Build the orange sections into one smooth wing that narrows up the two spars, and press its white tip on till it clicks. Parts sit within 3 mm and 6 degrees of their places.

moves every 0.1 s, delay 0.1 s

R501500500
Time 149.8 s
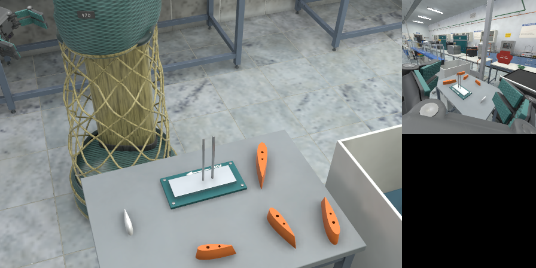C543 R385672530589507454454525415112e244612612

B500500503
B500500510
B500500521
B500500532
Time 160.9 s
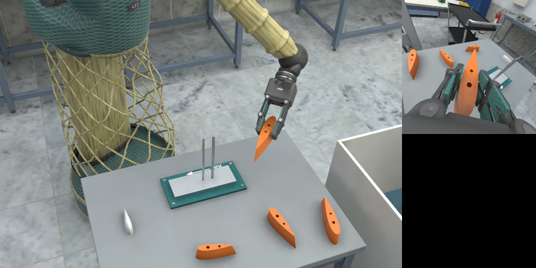C543 R545729502460556428413500549033e476621555

R487464480500519501500
R480470481499519501500
R469481482499519500500
R459490483500519500500
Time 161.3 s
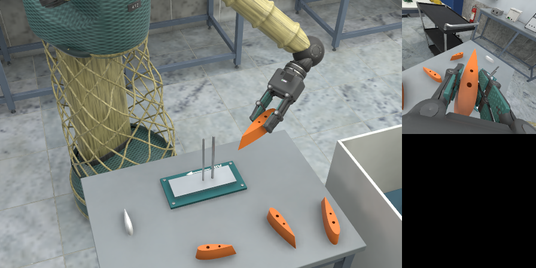C543 R537716494441556442430500571033e472620551

R452496487500519501500
R449499493500520501500
R449500502500520501500
R452500508500518501500e482485493
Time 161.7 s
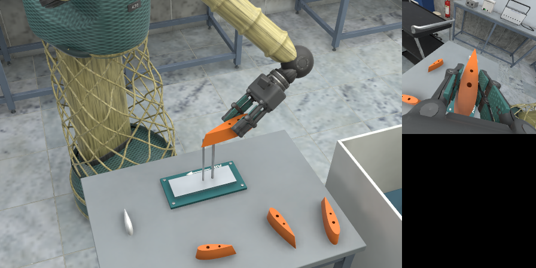C543 R516715490427556462453499588033e463616543

R464504508500514500500e494487503
R478508506499511500500e500496503
R491507504e501501500
Re501502499
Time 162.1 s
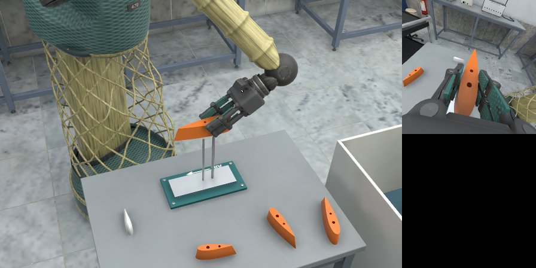C543 R505718492421556473468500595033e461613543

hold
R500499501500500500500
R500500501
R500504501501501500500
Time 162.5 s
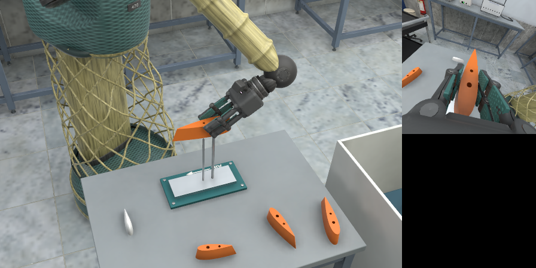C543 R505718493421556473468500595033e461614543

R499506501
R499507502
R499508501
R500509501
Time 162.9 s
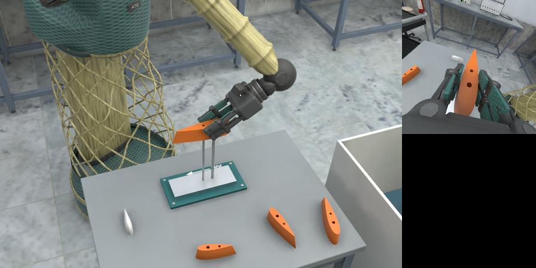C543 R504721493421556475469499595033e461615542

R500510500
R500507500
hold
hold
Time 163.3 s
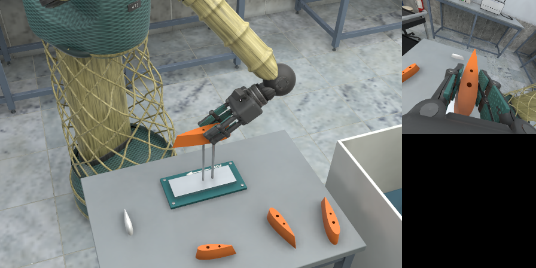C543 R504724493421556475469499595033e462617541

hold
R500512501
R500526501
R500539501500500500500
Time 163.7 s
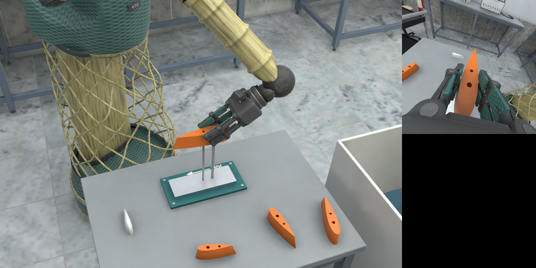C543 R504729493421556474468499595033e464620541

R499547501
R499550501
R499550501
R499546501
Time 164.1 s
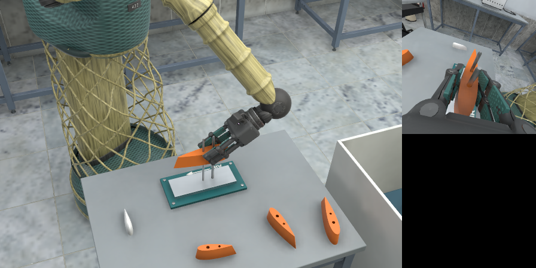C543 R504750493421556474469499595033e469634538

R499541502
R499531502
R499522502
R499511502
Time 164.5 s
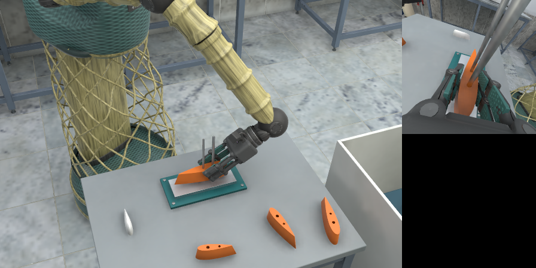C543 R504764493421556474468499595033e473644537

hold
R499500502
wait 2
R499499502
R499499502500500500525
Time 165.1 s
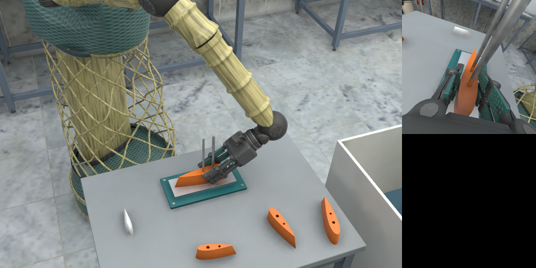C543 R504765493421556474468499595033e473645536

hold
hold
hold
hold
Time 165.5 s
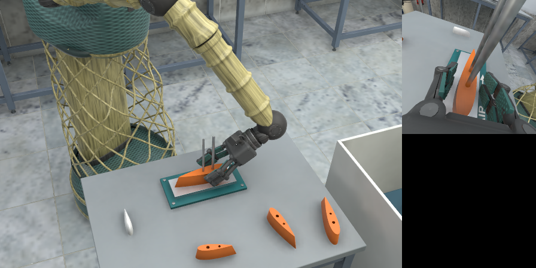C543 R504765493421556474468499595058e473645537

hold
R508492502
R517484505
R528476508500499500500
R536472508500496500500
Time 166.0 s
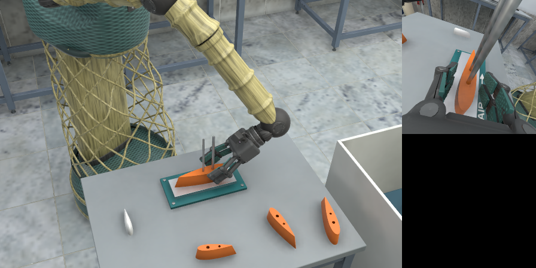C543 R509761495421556474468499595058e475644539

R540477502500491500500
R541486495500485500500
R540493489500482500500
R539496485499481500500
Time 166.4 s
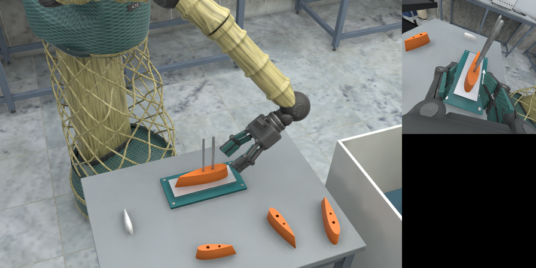C543 R526752494427557462454499589058e481645547

R537497482499481500500
R537498482500481500500
R537498481500480499500
R536498480500480499500
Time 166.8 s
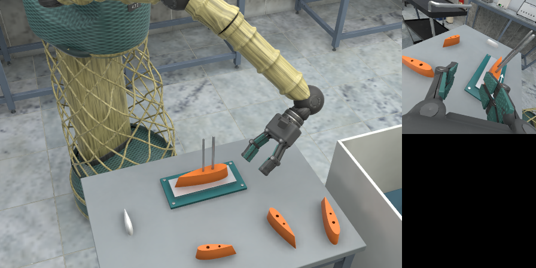C543 R542751487439556444432499573058e485649551

R536498479500480499500
R535499478499481499500
R535499478499481500500
R535499478500480500500
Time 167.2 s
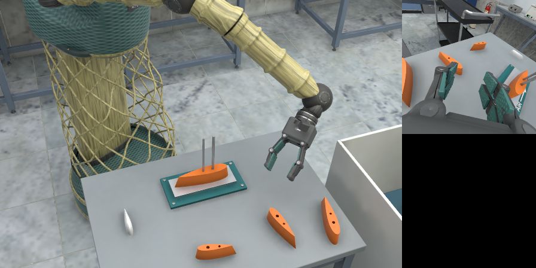C543 R558750478457557430414499552058e487654553

R535498478500480499500
R535499478500481499500
R535500478500481499500
R534502478500480499500e502511498
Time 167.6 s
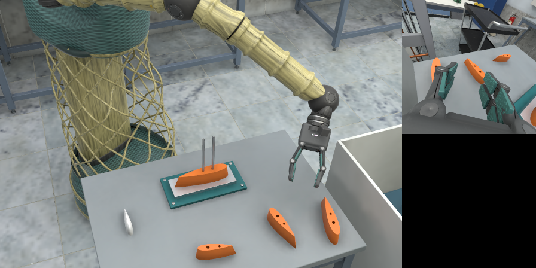C543 R574749469478557421404499527058e488659552

R531506478500480499500
R528509480499481499500
R518515483499485500500
R509518488500490500500
